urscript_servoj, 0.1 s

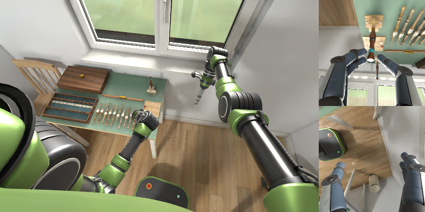R joints -13 56 26 14 -113 23, 680 -56 287, 9 1 -100, 99 -14 9, 126, tips 0 -75 146, 12 74 147, -12 74 147. L joints -13 -13 103 -47 -77 -60, 483 228 183, 50 0 -86, -2 100 -1, 24, tips 0 21 145, 12 -20 146, -12 -20 146. Torso joints 825. Camera 99 21 1034, 48 15 -86, 29 -96 0
servoj([-0.2300, 0.9690, 0.4528, 0.2507, -1.9769, 0.3982]) # right
rq_move(0) # right
set_thumb([0.000, -0.075, 0.146]) # right
set_index([0.012, 0.074, 0.147]) # right
set_middle([-0.012, 0.074, 0.147]) # right
servoj([-0.2202, -0.2218, 1.8013, -0.8165, -1.3498, -1.0432]) # left
rq_move(207) # left
set_thumb([0.000, 0.021, 0.145]) # left
set_index([0.012, -0.020, 0.146]) # left
set_middle([-0.012, -0.020, 0.146]) # left
set_torso([0.825])

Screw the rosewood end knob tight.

servoj([-0.2299, 0.9698, 0.4514, 0.2507, -1.9762, 0.3979]) # right
servoj([-0.2217, -0.2231, 1.8269, -0.8119, -1.3665, -1.0614]) # left
rq_move(206) # left
set_index([0.012, -0.020, 0.147]) # left
